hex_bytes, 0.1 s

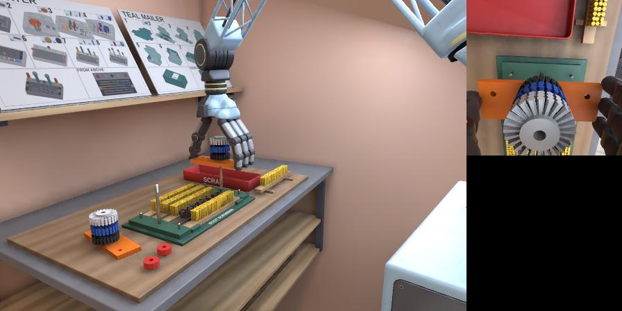R -45 239 965, 2 100 0, 84 -2 -54, 151, tips 0 -93 175, 30 81 178, 0 81 178, -30 80 178. Camera 376, -1 24 97, 100 2 0

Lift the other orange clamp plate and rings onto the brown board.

8018047688008008001B0800800800800800800800800800800800800
